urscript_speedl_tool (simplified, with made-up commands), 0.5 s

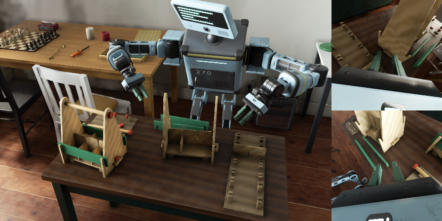R -135 836 1370, 52 67 -54, -72 0 -70, 30. L 313 830 1148, -73 61 -31, -39 0 92, 30. Base. Camera 1010, -1 56 83, 100 2 0

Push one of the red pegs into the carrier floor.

right: speedl(in_tool([-0.195, 0.083, -0.037, 0.51, -0.01, -0.44]), a=5)
right: rq_move(186)
left: speedl(in_tool([-0.103, -0.107, 0.004, -0.55, 0.01, 0.43]), a=5)
left: rq_move(186)
set_base([0.000, 0.000, 0.000])
